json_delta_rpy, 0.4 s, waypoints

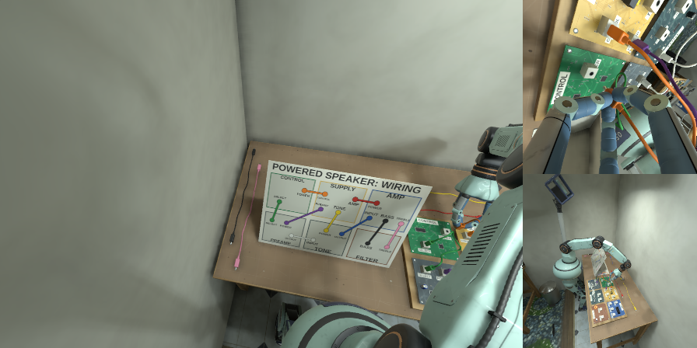R 393 -328 102, -65 3 -76, -76 4 65, 4, tips 0 -5 144, 12 5 146, -11 4 146. Base. Camera 37 224 754, 53 11 -84, 20 -98 0

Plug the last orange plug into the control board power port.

{"arm": {"position": {"x": 1.1, "y": -0.3, "z": -20.0}, "rotation": {"roll": 0.0, "pitch": -0.3, "yaw": 0.1}, "grip": 0.02, "thumb": {"thumb_x": 0.0, "thumb_y": 1.5, "thumb_z": -1.0}, "index": {"index_x": -24.0, "index_y": -4.0, "index_z": -14.1}, "middle": {"middle_x": 23.9, "middle_y": -4.2, "middle_z": -14.0}}}
